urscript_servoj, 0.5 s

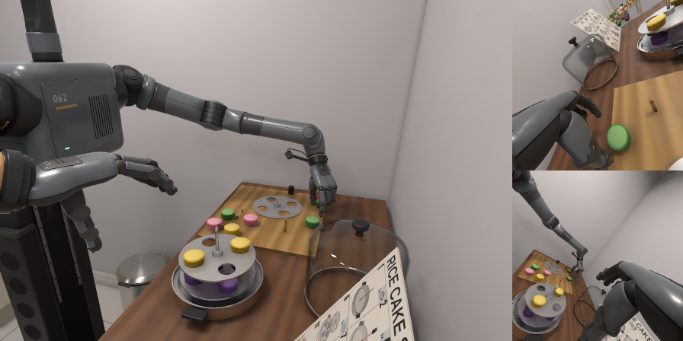R joints -8 46 35 130 109 -80 -34, 435 -290 332, 25 44 -86, 44 75 50, 96, tips 17 -13 122, 29 106 123, 6 107 125, -18 107 121. L joints 53 43 -41 51 95 -64 -59, 700 287 87, 1 -1 -100, -50 87 -1, 39, tips 17 -8 123, 27 -84 125, 6 -44 74, -13 -40 66. Torso joints 762. Base. Camera 705 -627 544, -22 91 -35, 97 24 1
servoj([-0.1310, 0.8042, 0.6173, 2.2718, 1.9065, -1.3943, -0.5970]) # right
rq_move(0) # right
set_thumb([0.017, -0.013, 0.122]) # right
set_index([0.029, 0.106, 0.123]) # right
set_middle([0.006, 0.107, 0.125]) # right
set_ring([-0.018, 0.107, 0.121]) # right
servoj([0.9244, 0.7507, -0.7187, 0.8846, 1.6513, -1.1103, -1.0236]) # left
rq_move(151) # left
set_thumb([0.017, -0.008, 0.123]) # left
set_index([0.027, -0.084, 0.125]) # left
set_middle([0.006, -0.044, 0.074]) # left
set_ring([-0.013, -0.040, 0.066]) # left
set_torso([0.762])
set_base([0.000, 0.000, 0.0000])

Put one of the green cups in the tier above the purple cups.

servoj([-0.1305, 0.8041, 0.6162, 2.2696, 1.9064, -1.3946, -0.5985]) # right
servoj([0.8777, 0.7374, -0.7575, 0.8830, 1.6738, -1.0432, -1.0570]) # left
set_thumb([0.016, -0.008, 0.123]) # left
set_index([0.027, -0.085, 0.125]) # left
set_base([0.000, 0.000, -0.0001])
